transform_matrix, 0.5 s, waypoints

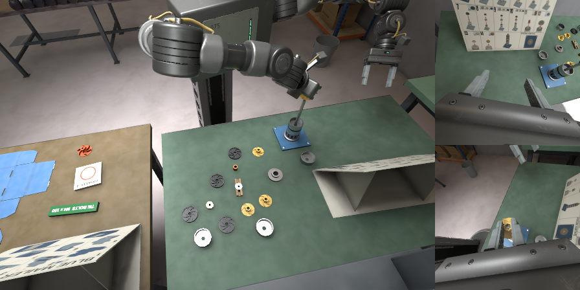R 420 154 271, -19 68 -70, 96 28 0, 16. L 460 464 216, 58 -41 -71, -57 -82 0, 76. Base. Camera 845 -352 790, -55 20 -81, 41 91 -5
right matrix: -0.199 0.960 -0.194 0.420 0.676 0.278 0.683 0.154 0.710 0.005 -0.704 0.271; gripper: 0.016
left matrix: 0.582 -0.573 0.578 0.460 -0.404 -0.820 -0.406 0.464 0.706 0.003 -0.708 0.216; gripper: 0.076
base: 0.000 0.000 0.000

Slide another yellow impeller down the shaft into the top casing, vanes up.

right matrix: -0.199 0.961 -0.193 0.418 0.676 0.277 0.682 0.157 0.709 0.005 -0.705 0.259; gripper: 0.000
left matrix: 0.582 -0.573 0.578 0.460 -0.403 -0.820 -0.407 0.464 0.706 0.004 -0.708 0.215
